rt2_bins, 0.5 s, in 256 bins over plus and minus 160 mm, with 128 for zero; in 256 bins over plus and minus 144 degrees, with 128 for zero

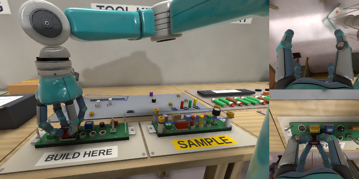R 417 -121 894, 0 0 -100, -99 -11 0, 19, tips 0 -16 121, 17 0 122, 0 16 122, -16 0 122. L 311 398 1148, 0 0 -100, 0 -100 0, 126, tips 0 73 123, 73 0 123, 0 -73 123, -73 0 123. Base. Head -46 17. Camera 142 -67 1059, 67 -69 -29, -72 -70 0

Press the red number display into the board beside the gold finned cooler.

0 128 128 121 128 128 128 247 128 128 128 128 128 128 128 128 128 128 128 128 128 128 128 128 128 128 0 128 128 128 128 128 128 128 128 128 128 128 128 128 128 128 128 128
